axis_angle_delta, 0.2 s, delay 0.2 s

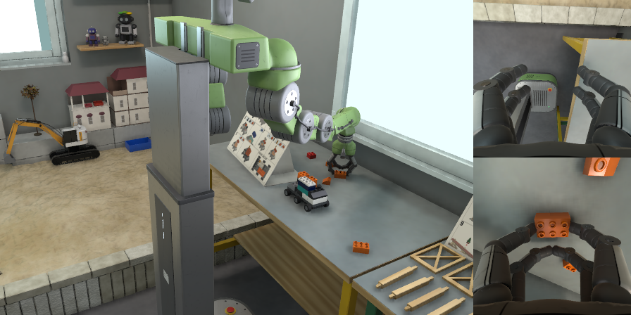R 650 94 24, 12 13 -98, -73 68 0, 41, tips 19 -27 146, 18 30 146, -18 6 139, -18 -6 139. L 148 593 59, 0 0 -100, 100 1 0, 72, tips 18 44 147, 18 -44 146, -18 -43 147, -18 43 147. Base. Camera -559 -1125 798, 46 79 -40, 87 -49 2

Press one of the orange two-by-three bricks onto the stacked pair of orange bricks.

right position: -0.3 -0.1 0.4; rotation: 0.04 0.03 -1.00 1.0; gripper: 2.6; thumb: 0.0 3.1 -1.2; index: 0.0 -4.2 -1.9; middle: 0.0 -1.6 -0.8; ring: 0.0 1.6 -0.8
left position: 0.0 0.0 0.0; rotation: 0.07 -1.00 0.05 0.1; gripper: 7.2; thumb: 0.0 0.0 0.0; index: 0.0 0.0 0.0; middle: 0.0 0.0 0.0; ring: 0.0 0.0 0.0
base: 0.0 0.0 0.0
